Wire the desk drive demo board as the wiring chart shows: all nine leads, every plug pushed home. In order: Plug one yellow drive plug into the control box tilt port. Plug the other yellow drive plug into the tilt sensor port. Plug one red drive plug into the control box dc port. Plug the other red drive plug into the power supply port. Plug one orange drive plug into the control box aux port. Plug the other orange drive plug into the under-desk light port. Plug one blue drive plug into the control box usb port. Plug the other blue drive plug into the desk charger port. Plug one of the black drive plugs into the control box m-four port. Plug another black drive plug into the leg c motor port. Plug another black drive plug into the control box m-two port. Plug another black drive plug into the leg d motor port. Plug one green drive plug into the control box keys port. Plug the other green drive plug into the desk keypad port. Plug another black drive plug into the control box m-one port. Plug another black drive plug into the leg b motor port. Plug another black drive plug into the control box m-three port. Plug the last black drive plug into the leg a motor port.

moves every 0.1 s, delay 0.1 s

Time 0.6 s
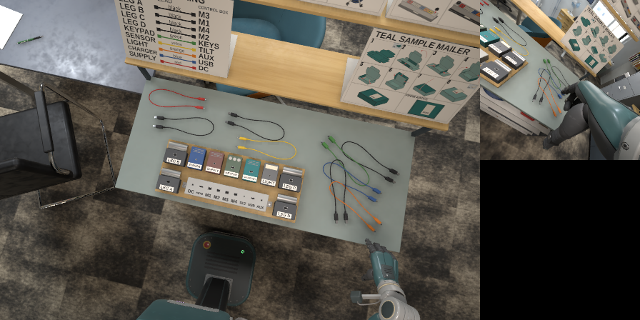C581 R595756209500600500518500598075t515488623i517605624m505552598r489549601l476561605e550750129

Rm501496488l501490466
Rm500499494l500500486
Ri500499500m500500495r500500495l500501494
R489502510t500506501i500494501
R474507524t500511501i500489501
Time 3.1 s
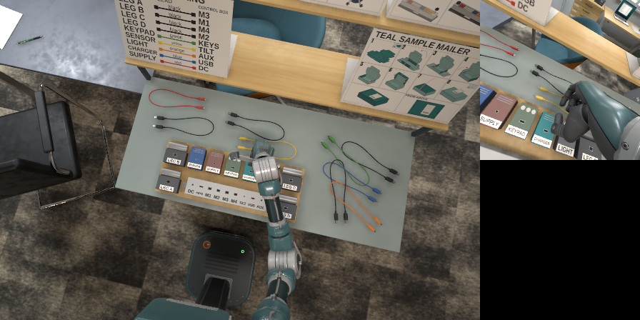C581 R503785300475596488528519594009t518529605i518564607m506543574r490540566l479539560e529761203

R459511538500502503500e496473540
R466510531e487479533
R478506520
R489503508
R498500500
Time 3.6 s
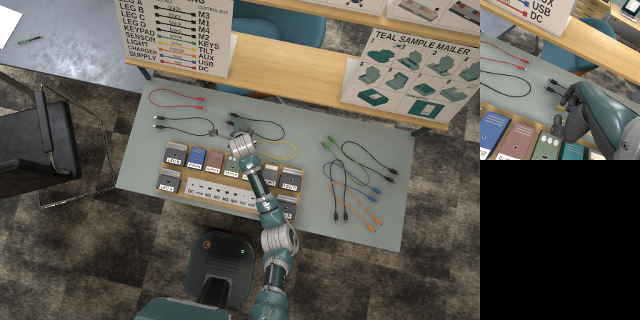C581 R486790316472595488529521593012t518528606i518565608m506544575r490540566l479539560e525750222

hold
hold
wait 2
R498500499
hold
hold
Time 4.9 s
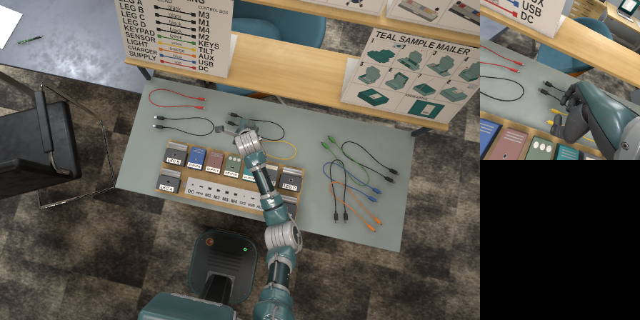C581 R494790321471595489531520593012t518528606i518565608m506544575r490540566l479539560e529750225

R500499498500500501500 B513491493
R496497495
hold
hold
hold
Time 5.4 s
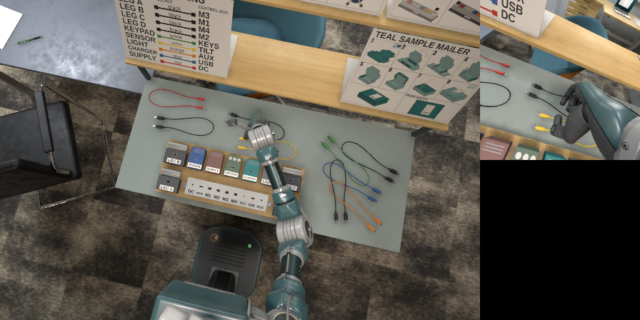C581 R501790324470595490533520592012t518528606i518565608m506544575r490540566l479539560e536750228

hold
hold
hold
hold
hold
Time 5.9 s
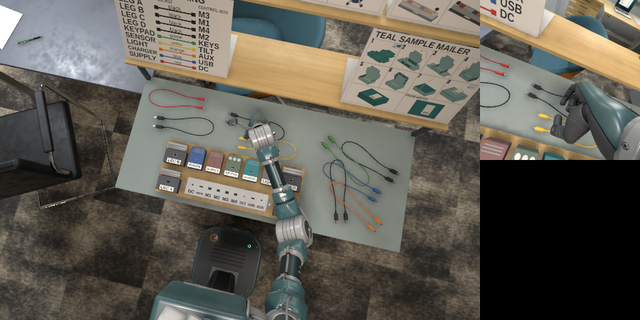C581 R501791324470595489533521592012t518528606i518565608m506544575r490540566l479539560e536750228

hold
R499515499
R499530499
R499541498
R499540499
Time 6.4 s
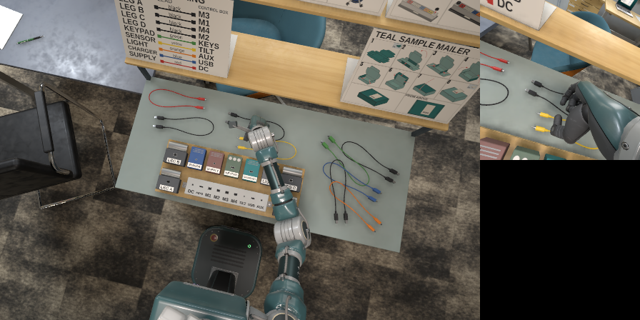C581 R501797324470595489533521592012t518528606i518565608m506544575r490540566l479539560e535751228

R500537499
R499529499
R499517499
hold
hold
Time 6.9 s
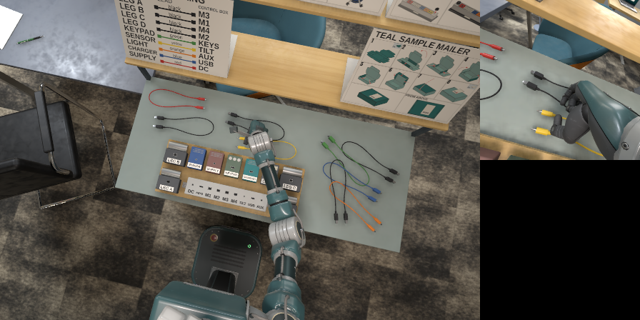C581 R502814324470595489533521592012t518528606i518565608m506544575r490540566l479539560e531753227

hold
hold
R499499499
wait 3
R493511497
R488523495
R488528495500500499500
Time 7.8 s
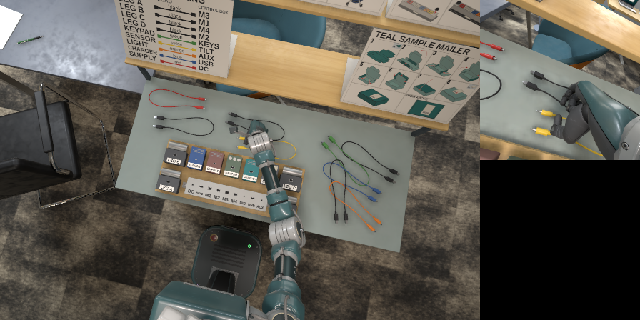C581 R502814324470595489533521592012t518528606i518565608m506544575r490540566l479539560e530753227

R493524497
R497517498
R499509499
hold
hold
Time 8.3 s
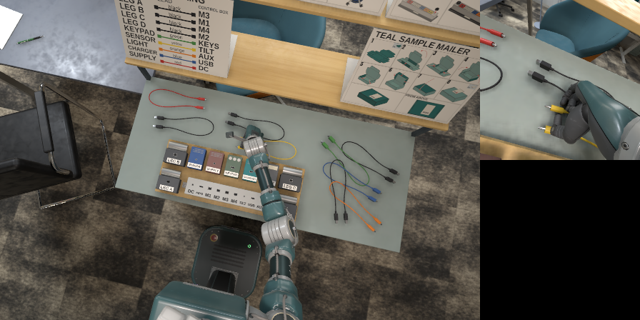C581 R498826323471595489533521592011t518528606i518565608m506544574r490540566l479539560e525753228

Rt500502500i500498500
Rt500505500i501496500
hold
Rt500504500i501495500
Ri500496500
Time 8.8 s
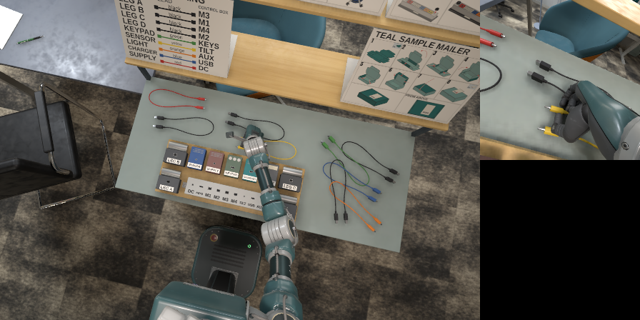C581 R498826323471595490533520592006t518532606i518562607m506544574r490540566l479539560e525753228

Rt500502500i500496500
Rt500502500i500496500
Rt500503500i500498500
Rt500507496i501493496m500500498r500501499l500500499
Rt502516490i503485489m500500497r500500497l500500497
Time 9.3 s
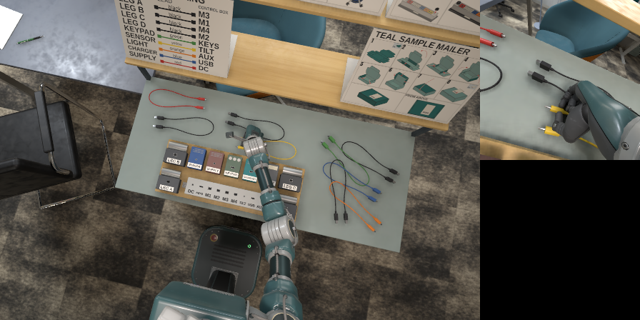C581 R498826323471595490533520592001t518534607i519558608m506544574r490540566l479539560e525753228

Rt503522484i505479483m500500497l501500497
R499497499t502522485i505479484m500500497r500500497
R499493499t502523485i505478484m500500497r500500497l501501497
R499486499t502521486i505479485m500500497r500500497
R499482499t501517489i504482489m500500497r500500497l500500498
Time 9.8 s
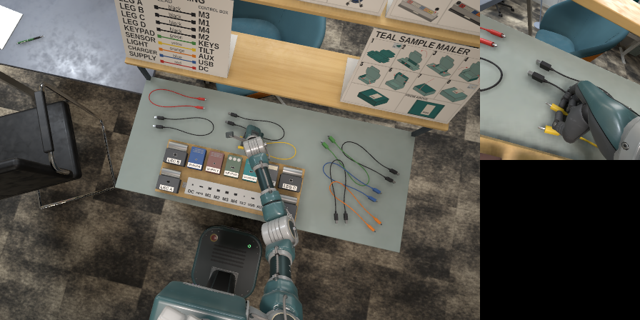C581 R498825323471595489533521592000t519536606i518557608m506544570r490540562l479539556e525753227

R499487499t501513492i503486492m500500497r500500497l500500498
Rt500510493i502489493m500500497l500500498
Rm500500497r499501497l500501498
Rm500500497
R499496499
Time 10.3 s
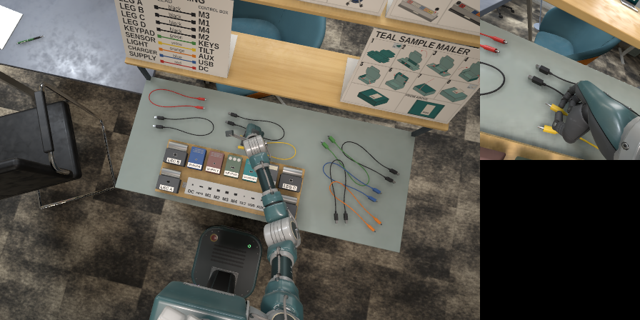C581 R498820323471595489533521592000t518535606i518557608m506544565r490540558l479540552e527754226

R500481499t500511494m500501499r500502499l500501499
R501464500e513497501
R504452500t500512493i502488492e517494503
R508447500t501515492i503486491r500501500
R512445501t501517490i501484489
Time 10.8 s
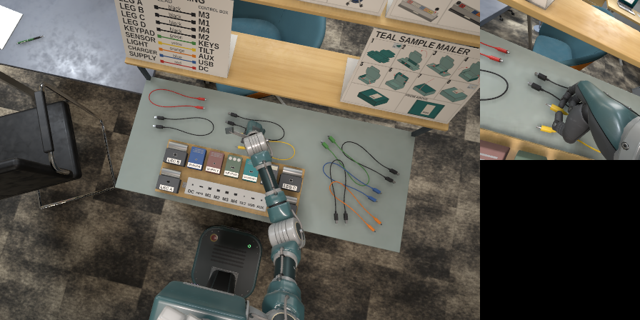C581 R499808323471595490533520592001t518535606i521557608m506545563r490542556l478541551e532753226

R515445501t503519488i500482487
R518446501t503521486i503480484
R519447502t504523484i505478483
R519447501i505478483
R520447501
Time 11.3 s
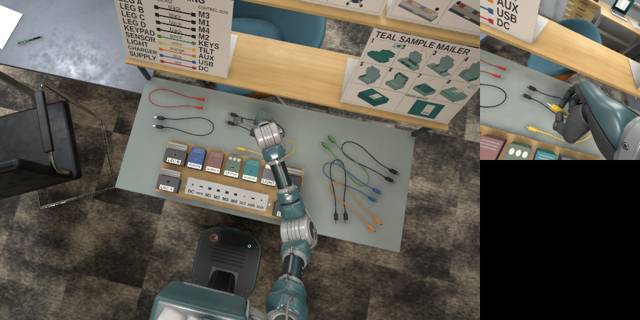C581 R507780324471595490533520592000t517535606i519557608m506545563r490543556l478541551e540748229

R520447501
R520448501t504522485i505479484e515477514
R519448501t503520487i504481486m500501499e515475514
R519447501t502515490i503485489m500501498r499501498l500501499
R519447501t502511494i502489493
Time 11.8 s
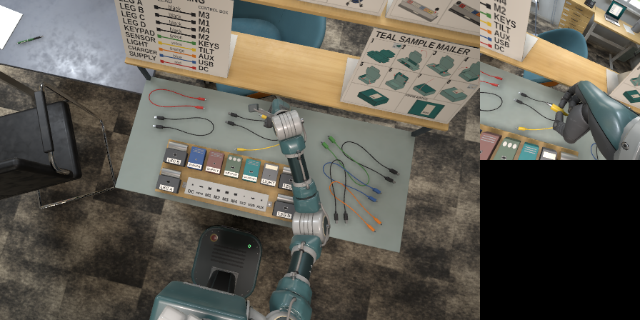C581 R518753325471595490533520592001t517535607i519557608m506545563r490543556l478541551e548737235

R519447501r500501499
R517446501m500500501
R514446500
R510445500
R507444500
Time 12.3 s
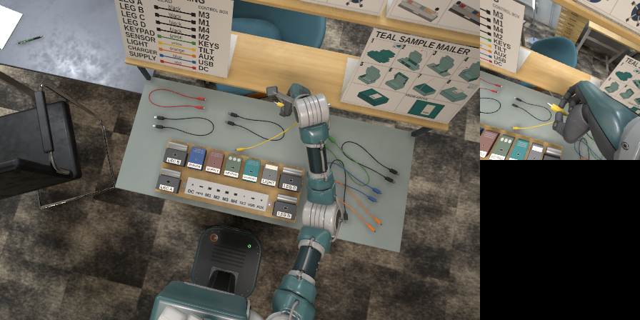C581 R528725325471595490533520592001t518535606i518557608m506546562r490544555l478542550e552722243

R503443499
R500443499
R498443499
R498443499e498452509
R498445498e502450504
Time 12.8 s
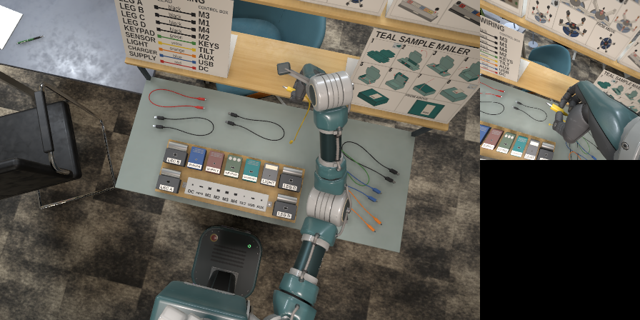C581 R531699326471595489533521592001t518535606i519557608m506546562r490544555l478543550e551702250

R499448498e499452502
R499455498e498456500
R498464499e497462499
R498479499
R498493499
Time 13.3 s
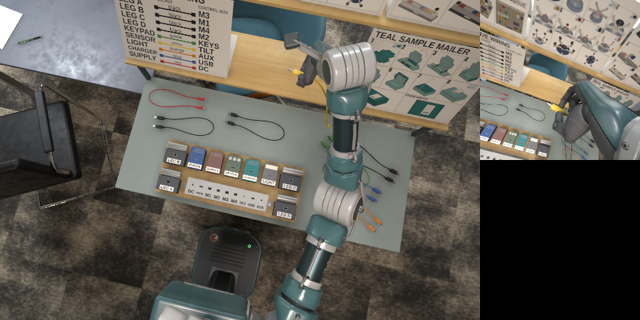C581 R531673325471595489533521592001t518535606i519557608m506546562r490544555l478543550e550679251

hold
hold
hold
R498499498
hold
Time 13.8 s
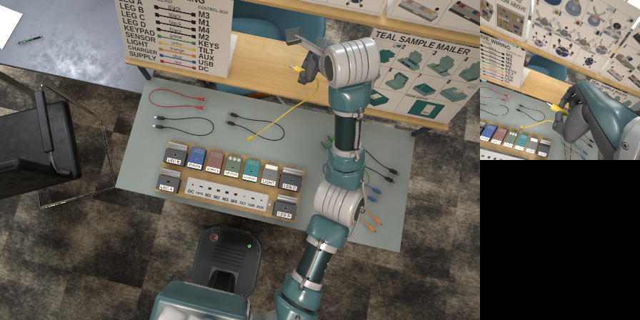C581 R531669326471595489533521592001t518535606i519557608m506546562r490544555l478542550e550677251

R497499498
hold
hold
hold
hold
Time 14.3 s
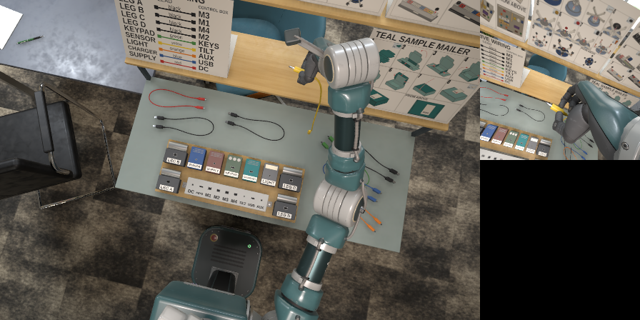C581 R531669325471595489533521592001t518535606i519557608m506546562r490544555l478542550e550677251

hold
R517504499500498494500
R533511500500496487500
R535528500500494480500
R523546500501492475500t502513492i503487491r500499501l500499501
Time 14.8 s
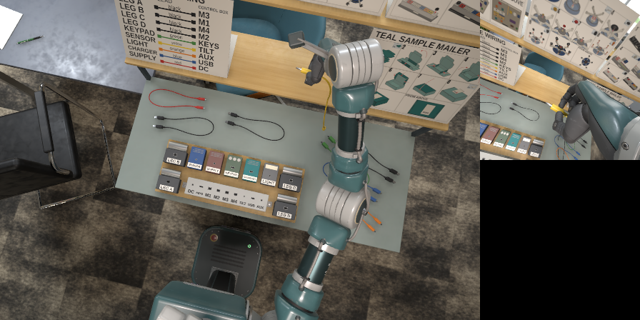C581 R538671326479597489532518593001t518535606i519557608m506546562r490544555l478542550e553677250

R510559501502491472500t502513493r500500501
R502561502502491472500t501511494i502489493
R499562503501493477500
R499561504501495484500e510534489
R500560505501497492500e508531489
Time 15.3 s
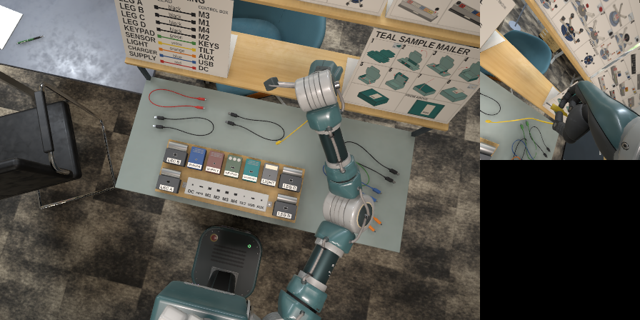C581 R546700327526596491524503597001t518535606i518557608m506546562r490544556l478542551e561696246

R499557503501498497500
R490553491500495498500
R480549477500490495500
R473544466500482492500
R469541461500474489500t502512494i503488492
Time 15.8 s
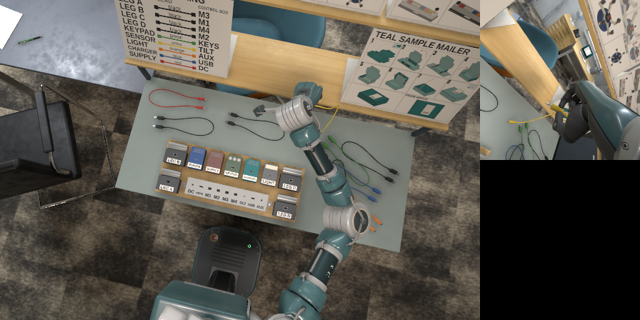C581 R544730325537593494514500599001t518535606i519557608m506546562r490544556l478542551e565713239

R468537459501469487500t502514492i503486490
R468533459502468486500t502517490i504484488e522514470
R470529461504468486500t502519488i504482487
R471527462505468487500t503521486i505480485
R473527463507468488500t503523484i505478483
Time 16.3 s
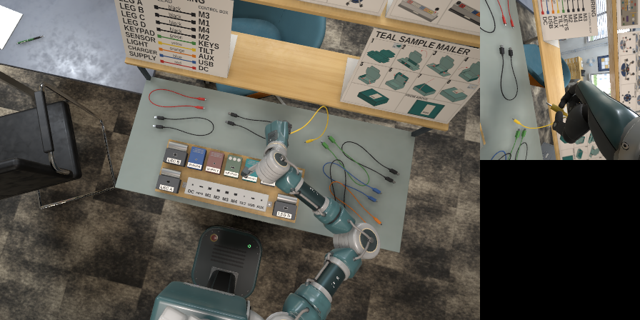C581 R530747307553583518467500595001t518535606i518557608m506546562r490544556l478542551e576723223

R475526464508468489500
R475527463509468490500
R475527463511467491500
R475529462512467493500
R474530461513468494500
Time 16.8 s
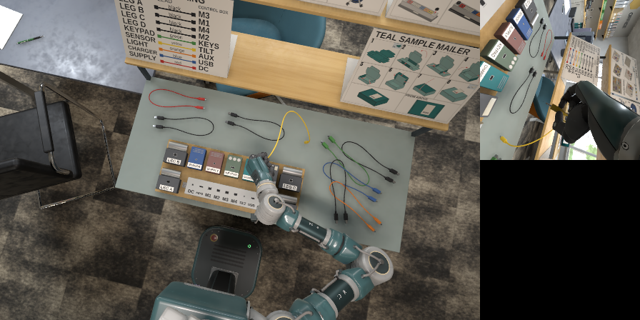C581 R515762288543564563417501556001t518535607i519556608m506546562r490544556l478542551e585727204

R473533460513468495500
R473537460513469497500
R476545465512474499500
R480552472509480500500
R488551483504488500500
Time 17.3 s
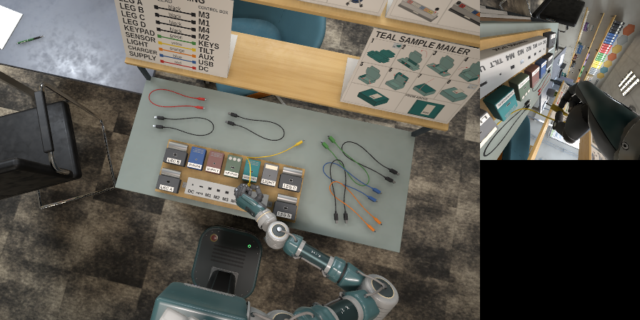C581 R501776270508546588400501509001t518535607i519556608m506546562r490544556l478542551e588732184

R495543492t503520487i504481485
R498525498t502515491i503485489m500500499r499500499l501501499
R499509499t501511494i502488492
hold
Rt501510494i501489492m500500501
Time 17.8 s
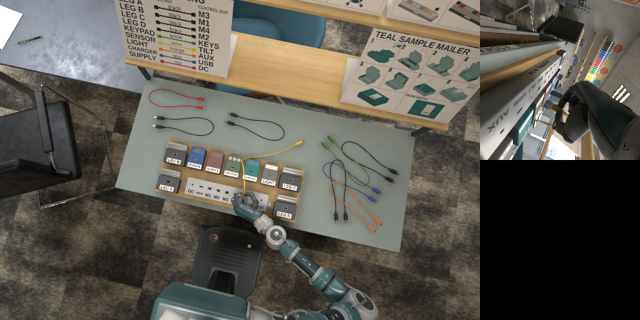C581 R497796264495541591400500494001t518535606i520556608m506546562r490544555l478542550e579745172

Rl500500501
Rt502511494
R499499501
hold
hold
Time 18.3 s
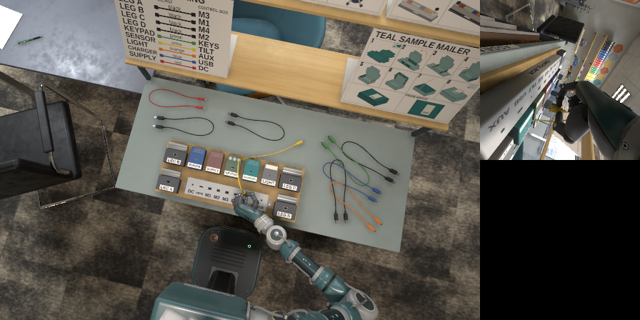C581 R497796265495541591400500494001t517534607i525555607m506546562r489543555l478542551e579744173

hold
Rt504512493i496490493
hold
hold
Rt503512494i502490494l501499500
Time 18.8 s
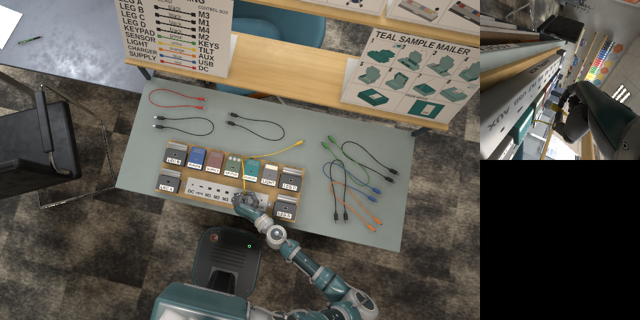C581 R497796265495541591400500494001t518535606i519556607m506546562r489543555l478542551e579744173

hold
hold
Ri498489492
hold
hold
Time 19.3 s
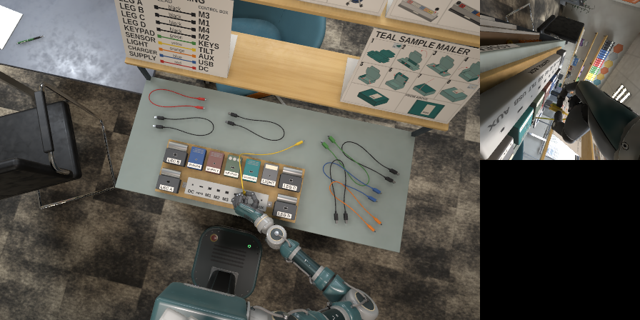C581 R497796265495541591400500494001t519535606i524556608m506546562r489543555l478542551e579744173

hold
hold
hold
hold
R497499498504500500500
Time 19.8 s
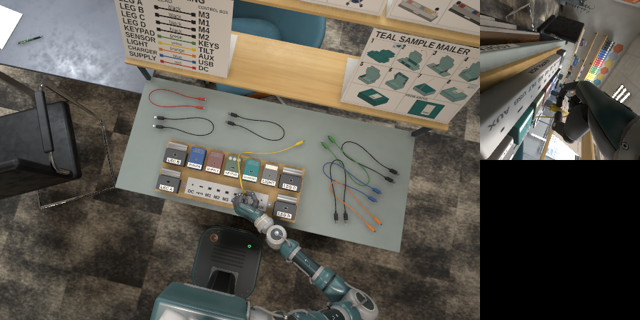C581 R497796265495541591400500494001t519534607i525555607m506546562r489543555l478542551e579744173

R498499495507500500500
R500501494t504514492i496487491
Rt504512493i496489492
hold
Ri499489493
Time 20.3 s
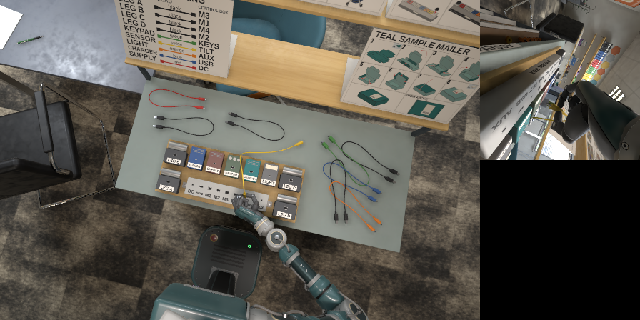C581 R497796263495535593400501494001t520535606i521556608m506546562r489543555l478542551e574749164

hold
R498499499
R497499498
hold
hold
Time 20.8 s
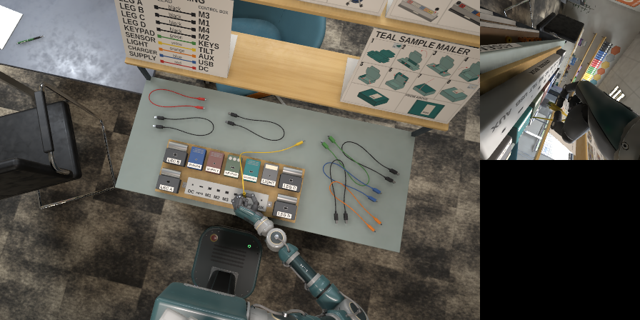C581 R497796263495535593400501494001t521534606i523556608m506546562r489543555l478542551e574749164

hold
R497502500505500502500
R498506500508500503500e446531452
R499511497510501504500t502513493i498488491e433532450
R500511498510501504500t502512494i498489492e436525464
R500511500511502505500t503514492i500487491e443519477
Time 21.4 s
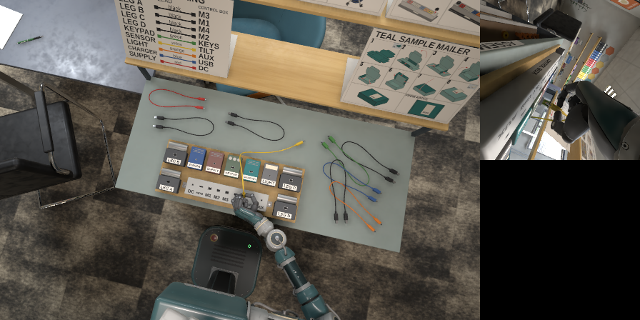C581 R496797264494528596400498494001t521535606i523556608m506546562r489543555l478542551e557758150

R500510501511501505500t502515492i502489494e453513488
R500508501508501504500t501512494i502492495
R500507500t500511494i502491495
R499507500i500490494
R499507500
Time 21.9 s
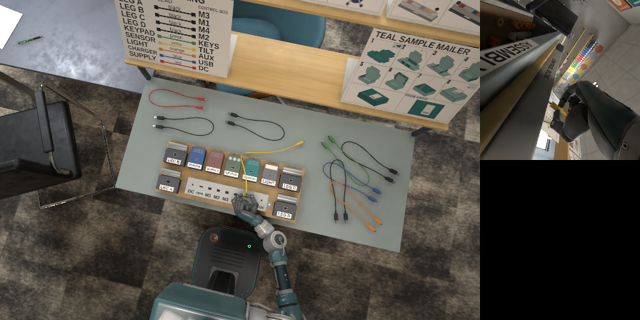C581 R497802264494511599401491495001t522535606i520556608m506546562r489543555l478542551e537765144

R499505501
Rt500512494
Rt500514492i503487492
Rt500517490i503485490
Rt501520487i504482487
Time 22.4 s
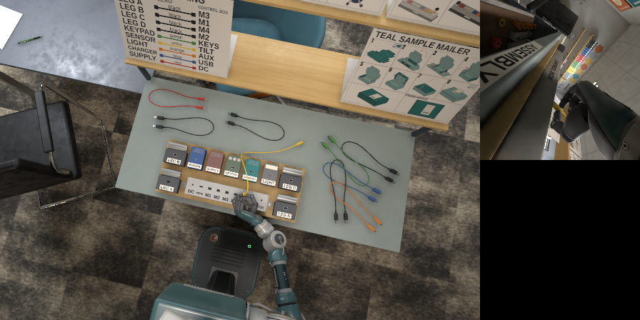C581 R497804264494511599401491495001t522535606i519556608m506546562r489543555l478542551e536765145

R499499499t501522485i505480485
R499494499499500499500t501523484i505479484
R499489500494499497500t501522485i505480485
R499485501489499494500t500518489i504483489m500500499l500501500
R499485501487499493500t500514492i503487492m500500498r500501499l500501499
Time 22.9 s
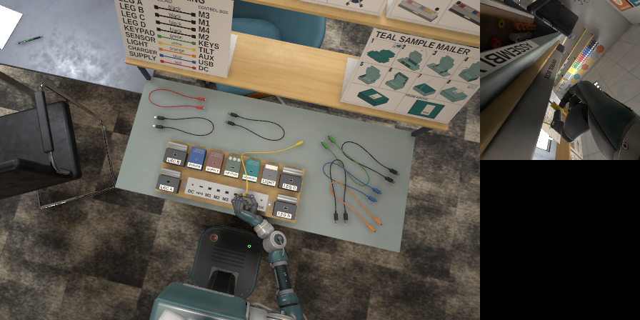C581 R496802264493515599400492495000t521536606i519556608m506546562r489543555l478542551e540764145

R498487501489499495500t499511494i502489493m500500499r500500499
R495487501491499496500t499510495i502490494
R498491499492500496500t499510494m500500501r500500501l501499501
R503497498t500511494i500488492r500500501
Rt500510494i502490493
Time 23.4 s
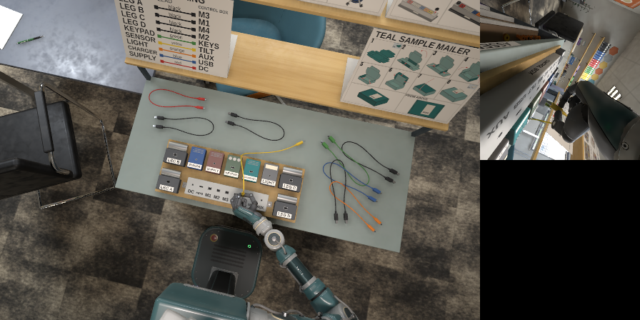C581 R496796264495533594400501495000t520536607i519556608m506546561r490544555l478542550e573750163

hold
hold
hold
hold
R499500501
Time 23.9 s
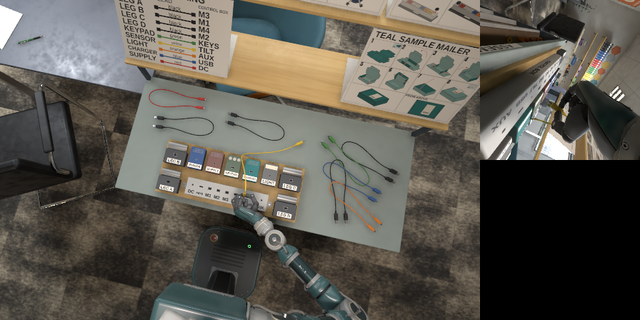C581 R497796263495535594400501495001t520535606i519556608m506546562r490543556l478542551e575748165

R499500501
hold
hold
R497510501505499496500
R497521502509499492500
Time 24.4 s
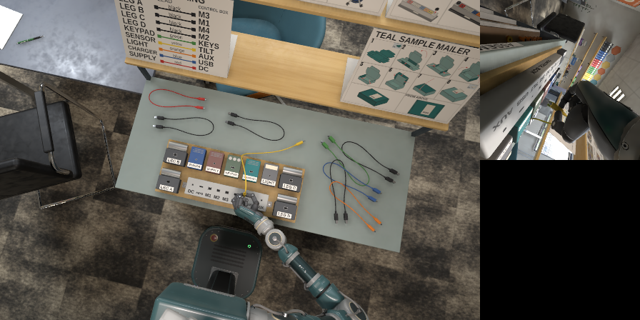C581 R497796264495535594400501495001t520535606i519556608m506546562r490543556l478542551e574749165

R499522498507500493500t500512494i503488493
R500513498t499510494i502490493
R500508500
R500507501
hold
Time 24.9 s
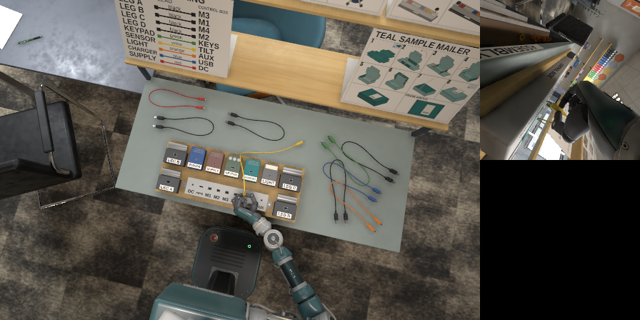C581 R497804264497526596401509494001t520535606i518556608m506546562r490543556l478542551e558759153

Rt500512494i503488493
Rt500514492i503486491m500499501
Rt501517490i504484489
Rt501520487i504481486
R498502498506500500500t502522485i505479484
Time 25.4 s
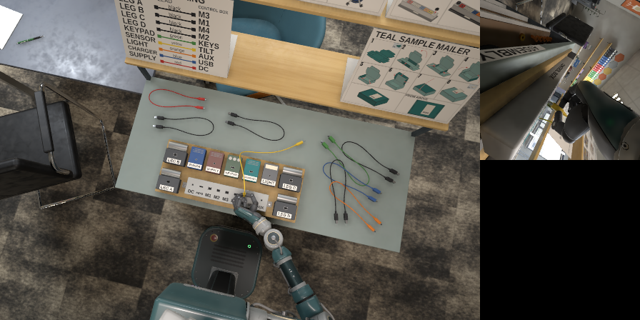C581 R497805264497526596401509494000t519535606i519556608m506545563r490543556l478542551e557759153

R499503495512500500500t501523484i505478483
R499503492515500500500
R500503493515500500500
R501503496510501500500
R501503499
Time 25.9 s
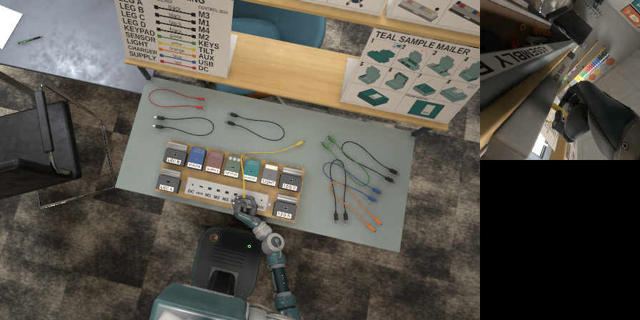C581 R497804262496508600401510495000t519536606i519556608m506545563r490543556l478542551e536764143

R501503501
R501504501
R501505501
R502506501
R502505501
